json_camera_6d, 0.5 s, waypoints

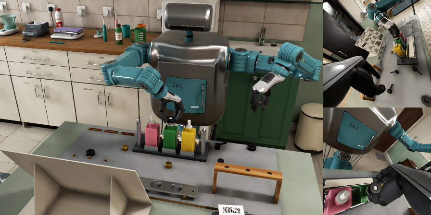R 35 43 1334, -1 89 45, 86 -22 45, 28, tips 15 26 124, 24 69 125, 6 69 125. L 361 1 1245, 0 88 47, 86 -25 45, 11, tips 15 -28 124, 15 -65 126, 6 -43 74. Base. Camera 834, 0 -89 -46
{"right": {"position": [0.035, 0.043, 1.334], "rotation": [-0.503, -0.393, 0.769, 0.864, -0.221, 0.452], "gripper": 0.028, "thumb": [0.015, 0.026, 0.124], "index": [0.024, 0.069, 0.125], "middle": [0.006, 0.069, 0.125]}, "left": {"position": [0.361, 0.001, 1.245], "rotation": [-0.516, -0.401, 0.757, 0.857, -0.245, 0.454], "gripper": 0.011, "thumb": [0.015, -0.028, 0.124], "index": [0.015, -0.065, 0.126], "middle": [0.006, -0.043, 0.074]}, "base": [0.000, 0.000, 0.000]}

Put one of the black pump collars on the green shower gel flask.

{"right": {"position": [0.035, 0.052, 1.338], "rotation": [-0.503, -0.393, 0.770, 0.864, -0.221, 0.452], "gripper": 0.014, "thumb": [0.016, 0.039, 0.121], "index": [0.023, 0.062, 0.123], "middle": [0.006, 0.063, 0.123]}, "left": {"position": [0.361, 0.001, 1.245], "rotation": [-0.516, -0.401, 0.757, 0.857, -0.245, 0.454], "gripper": 0.011, "thumb": [0.015, -0.029, 0.124], "index": [0.015, -0.065, 0.126], "middle": [0.006, -0.044, 0.074]}, "base": [0.000, 0.000, 0.000]}
